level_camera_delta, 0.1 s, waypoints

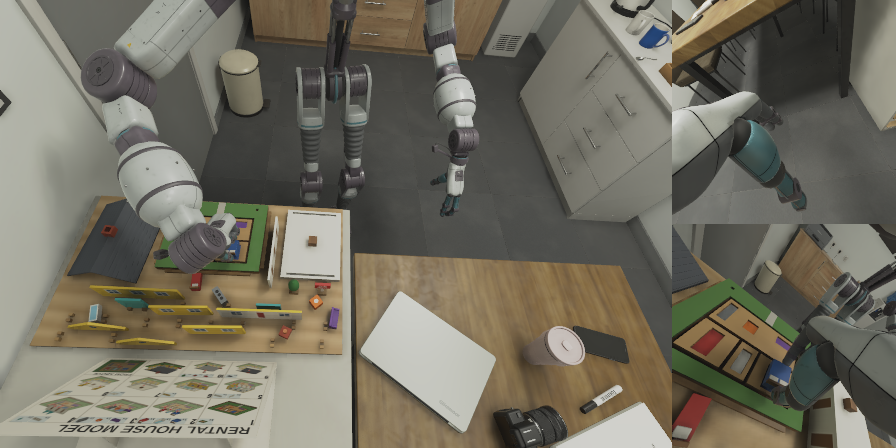R -230 844 422, 11 99 1, 3 -1 100, 26, tips 21 26 153, 22 90 155, 9 55 78. L 512 1040 778, -12 99 12, -23 -15 96, 119, tips 22 14 152, 30 -130 154, 6 -130 154. Base. Camera 1661, 7 85 52, 100 -8 0

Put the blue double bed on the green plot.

R502506500501501501485t500509499i501492499m500500500 L500499499499500501500 B500500500
